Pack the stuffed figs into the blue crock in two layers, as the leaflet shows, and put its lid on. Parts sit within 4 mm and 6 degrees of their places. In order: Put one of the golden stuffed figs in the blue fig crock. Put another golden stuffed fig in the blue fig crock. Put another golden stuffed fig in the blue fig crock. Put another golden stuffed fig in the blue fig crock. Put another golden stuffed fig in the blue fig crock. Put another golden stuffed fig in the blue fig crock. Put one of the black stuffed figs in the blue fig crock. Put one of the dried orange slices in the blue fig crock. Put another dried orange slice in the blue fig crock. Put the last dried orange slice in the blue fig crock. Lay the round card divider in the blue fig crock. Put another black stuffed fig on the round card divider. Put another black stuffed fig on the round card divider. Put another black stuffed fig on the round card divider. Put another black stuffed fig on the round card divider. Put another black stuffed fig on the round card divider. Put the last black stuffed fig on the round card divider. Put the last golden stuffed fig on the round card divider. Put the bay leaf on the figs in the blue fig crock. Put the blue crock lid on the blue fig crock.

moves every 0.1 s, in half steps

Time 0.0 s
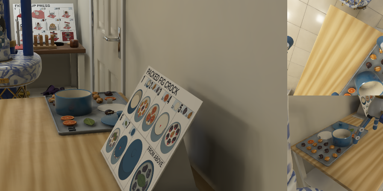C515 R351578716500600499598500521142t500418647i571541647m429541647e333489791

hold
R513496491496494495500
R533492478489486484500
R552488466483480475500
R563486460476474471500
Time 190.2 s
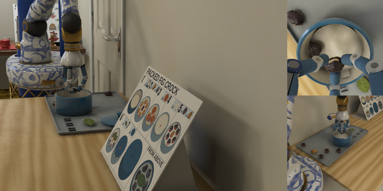C515 R436619693500600500581500441025t500480646i517510646m482510647e415511758

R499530502
hold
hold
hold
R502516501t500504499i496496499m506498498
R503530502t500503499i497497499m505498498
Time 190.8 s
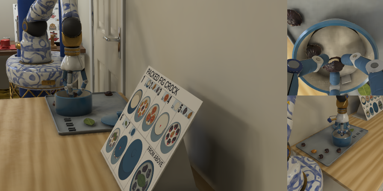C515 R436623693500600500581500441025t500480646i517510647m482510647e416513756

R502530501500498500500i498498499m504498498
R500520500t500502499
R499512502m503498499
hold
Ri498499499m502498499
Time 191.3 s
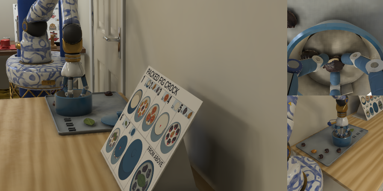C515 R436628694500600500582500442026t500479647i518510647m482511647e417515754

R500498500
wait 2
Rt500501500i499499500m501499500
Rt500499500i500499500m501500500
Ri501500500m499500500
Rt500498500i501501500m499501500
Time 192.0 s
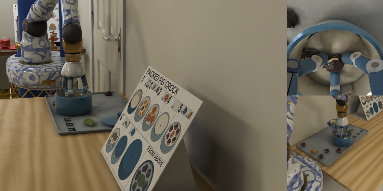C515 R436628694500600500582500442028t500478647i519510647m481511647e417515754

Rt500498500i502502500m498501500
hold
hold
hold
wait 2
R500490500
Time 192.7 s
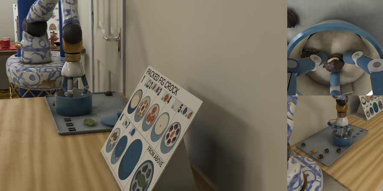C515 R436628694500600500582500442032t500476647i521512647m479512647e417515754

R500476500
R500470500500514500500
R500474500500538500500
R500480500500558500500e517498518
R500486500500568500500
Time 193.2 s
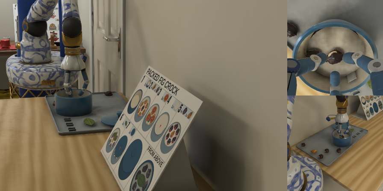C515 R436622694500600500560500420032t500476647i521512647m479512647e418513758

R500492500500568500500
R500494500500562500500
R500494500500546500500
R500496500499522502500
hold
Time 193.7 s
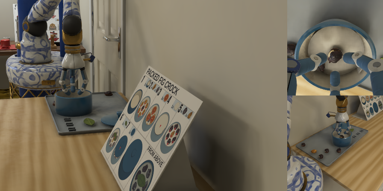C515 R436620694500600500524500403032t500476647i521512647m479512647e421513760

hold
Rt500501500
Rt500509500i499500502m501499502
Rt500527499i501503506m497501506
Rt500544491i493500507m504497507
Rt500546483i491499505m506496505
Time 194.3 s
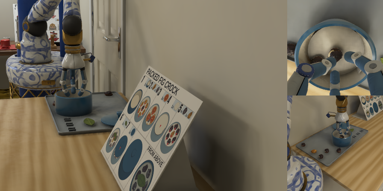C515 R436620694500600500524500403020t500502647i521514653m477513653e421513760

Rt500529486
hold
Rt500505496m503498500
Rt500504497i499500500
R500502497
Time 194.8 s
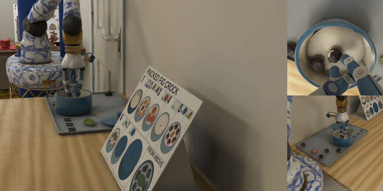C515 R436620694500600500524500403029t500532631i513512655m484508655e421513760

R498516489500506500500
R498530483500510500500
R498528493
R497516510
R499506519500488500500
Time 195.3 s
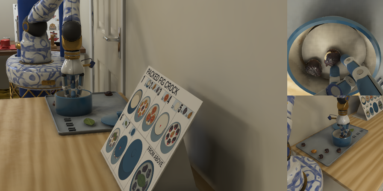C515 R435626692500600500520500402030t500534630i513512655m485508655e422516758

R499502514500476500500
R498500513500472500500
R498498516501472498500
R497498518500472500500
R496500519500474500500
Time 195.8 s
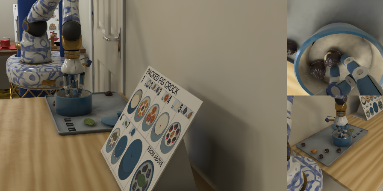C515 R435626697500600500542500409030t500534630i513512655m485508655e420513759

R495500521500482500500
R493500520
R498498513500498500500
R501498506500498500500
hold
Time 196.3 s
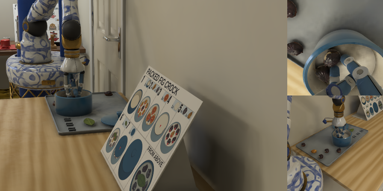C515 R434626701500600499550499414030t500534630i513512655m485508655e418511761

hold
hold
R498500503
R496500505
R497500508
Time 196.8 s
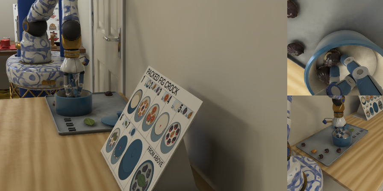C515 R434626701500600500550500414030t500534630i513512655m485508655e418511761

R497500508
R498498506
R500494500
R506476489
R511458476e502500504
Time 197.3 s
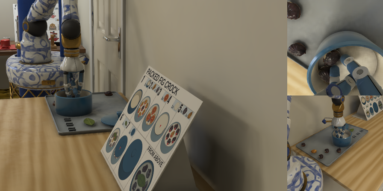C515 R434624701500600500550500414030t500534630i513512655m485508655e418510762

R511454461
R510462453
R503478465
hold
R500498500500500500500
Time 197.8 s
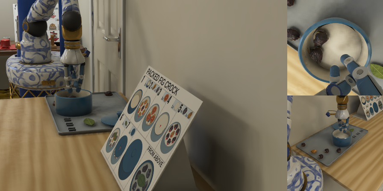C515 R436616693500600500550500414030t500534630i513512655m485508655e418511760

hold
R500500500
Rt500499500m499500500
Rt500485512i509504502m491505502
Rt500454524i528514501m473516501
Rt500424524i546523496m456526496
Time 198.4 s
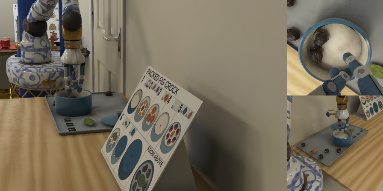C515 R436616693500600500550500414032t500517643i522517657m476513657e418511760

Rt500405506i548524490m455527491
Rt500428496i535517490m467520490
Rt500457491
Rt500480491
Rt500492495
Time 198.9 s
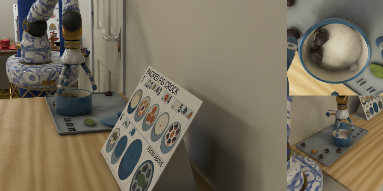C515 R436616693500600500550500414142t500424650i570540648m431540648e418511760

R500500503500502500500t500499497i498499499m501499499
R506500515500514500500t500508500i493496500m507496500
R513500530500528500500t500513500i490495500m510494500
R521500545500542500500t500512500i491495499m510495499
R527502555500552500500t500508500i491495500m509495500
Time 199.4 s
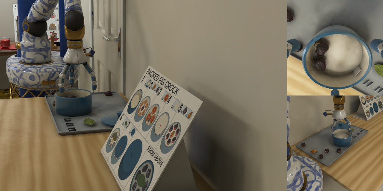C515 R438616699500600500533500406123t500431647i560535647m440535647e420509765

R528500560500558500500t500505500i491494500m510495500
R528500560500558500500t500504500i490494500m510494500
R529500561502558501500t500505500i491494500m510494500
R529502561502556501500t500506500i490495500m510494500e520494550
R529502561500558500500t500508500i490494500m510494500e521494553
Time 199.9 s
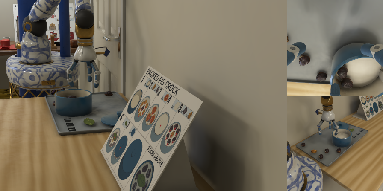C515 R446616715500600500481500402096t500440647i547527647m454527647e424506777

R528500560500558500500t500508500i490494500m510494500
R526500562500558500500t500509500i490494500m510494500
R528502560500558500500t500509500i490494500m510494500
R529500561500558500500t500509500i489494500m511494500
R528500560500558500500t500511500i489494500m511494500
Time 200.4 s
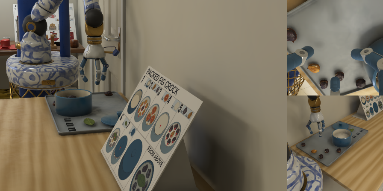C515 R454617731500600500433500426063t500454647i532518647m469518647e428505791

R529502561500558500500t500512500i495497500m505497500
R529502561502556501500t500512500i495497500m504497500
R529500561502558501500t500512500e511508556
R528502560500558500500t500500499i496498499m504498499e510510557
R526506559500556500500t500502500i499499500m501500500e511510553
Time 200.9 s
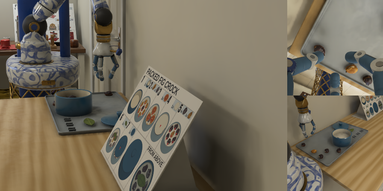C515 R461617748500600500405500470040t500470647i524514647m476513647e430506805

R525512553500552500500t500502499i498499499m502499499e511512546
R517524535500534500500t500504500e516516529
R507532518500518500500t500502500i501500500m499500500
R501522506i499500500m501500500
R500508500
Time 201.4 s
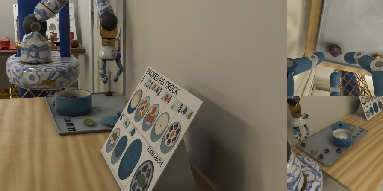C515 R465623756500600500400500497038t500472646i523513646m477513646e434510812

Rt500501500i501501500m499501500
hold
R500502500t500501500
R502518501500496500500
R503536502500492500500
R503546502501492498500
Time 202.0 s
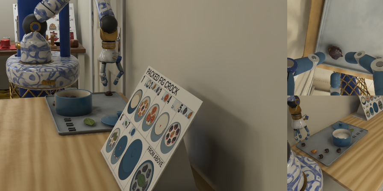C515 R465627756500600500400500494038t500473646i523514646m477514646e436512811

R502546501501494498500
R500542500500496500500
R500536500
R500520500
hold
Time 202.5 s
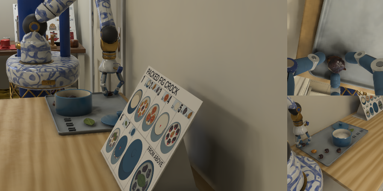C515 R466637756500600500400500491038t500473646i523514646m477514646e440516808

hold
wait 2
Rt500504500i496498500m503498500
hold
Rt500505500i496498500m503498500
Rt500504500i496497500m504498500
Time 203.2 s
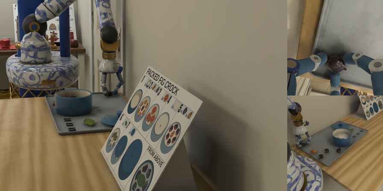C515 R466637757500600500400500491031t500477646i520512646m479512646e440516808

Rt500504500i496497500m504498500
Rt500504500i496497500m504498500
Rt500501499i499499499m501499499
Rt500504498i495497497m505497497
hold
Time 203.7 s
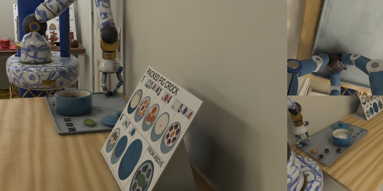C515 R466637757500600500400500491025t500480646i517510646m482511646e440516808

Ri495497498m505497498
hold
hold
R500472500
R500440500
R498410499
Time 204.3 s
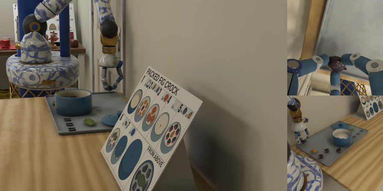C515 R466628757500600500400500491024t500480646i517510646m482511646e437513809

R494400491500504500500e453458523
R481422461500516500500
R466456428502528501500
R456482405502536501500
R452496400499540502500
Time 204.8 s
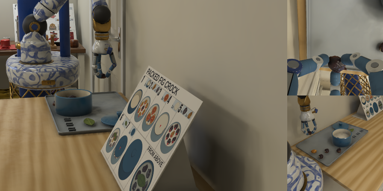C515 R458614741500600501401500513024t500480646i517510646m482511646e432508806

R451500401499540502500
R452500400500540500500
R452500400498538499500
R452500400498538499500
R452500400499540502500
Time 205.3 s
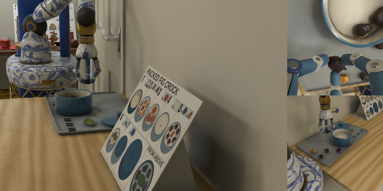C515 R445614714500600500412500548024t500480646i517510646m482511646e437514788

R452502400499540502500e512542427
R454506404498538499500e508544426
R458512412498534499500
R472530444497522500500
R489544477497510500500
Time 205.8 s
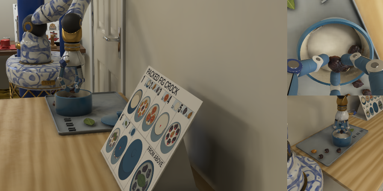C515 R435619693500600500429500570024t500480646i517510646m482511646e438525769

R500530497
R500512500
hold
hold
hold
Rm503497498
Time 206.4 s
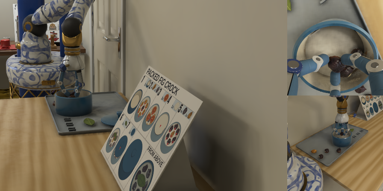C515 R436622693500600499429500571024t500480646i517510646m482511646e439527768

R500508500i496498499m502497499
R501524498t500503499i497499499
R501530498t500502499i498499499m502499500
R501526498m502499500
R500516503i499499500m502499500
